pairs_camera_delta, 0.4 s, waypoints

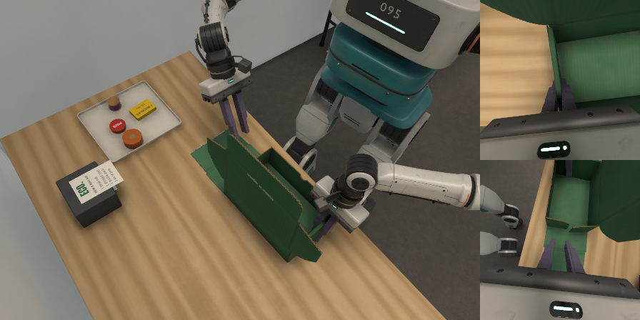R -1 -78 1040, 24 81 54, -76 50 -41, 25. L 197 190 988, -21 64 74, -65 -66 38, 9. Base. Camera 947, 4 -53 -85

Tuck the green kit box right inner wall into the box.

R: position x=-38 y=-75 z=+51 rotation rx=-3.3 ry=+3.9 rz=-3.2 grip=+69 | L: position x=+1 y=+1 z=-1 rotation rx=+3.0 ry=-2.2 rz=+1.5 grip=-5
